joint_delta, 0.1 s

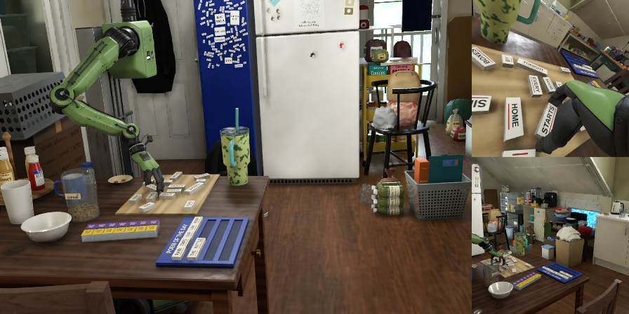R joints -41 49 109 -46 76, 280 -422 26, 0 1 -100, 82 -58 -1, 77, tips 15 1 124, 24 93 125, 6 93 125, -10 40 66. Torso joints 764. Base. Camera 1112 -2078 653, -27 92 -28, 96 27 -7

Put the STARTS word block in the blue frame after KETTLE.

R500500500500500493t500505500i500495500m500496500r500500500 B500500500
